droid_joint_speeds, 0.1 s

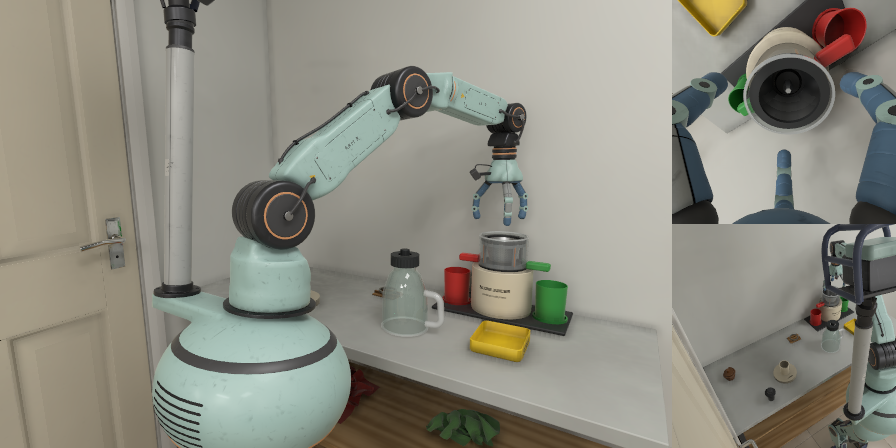R joints 23 43 55 3 76 -48, 588 -244 275, 1 0 -100, 91 42 1, 116, tips 0 -66 146, 57 33 147, -57 33 147. Torso joints 298. Base. Camera -547 -523 449, 80 58 -17, 58 -81 -2

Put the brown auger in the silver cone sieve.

[0.00, -0.04, 0.09, 0.00, -0.05, -0.01, 0.19, 0.000, 0.000, 0.000, 0.000, 0.000, 0.000, 0.000, 0.000, 0.000, 0.000, 0.000, 0.000, 0.00]
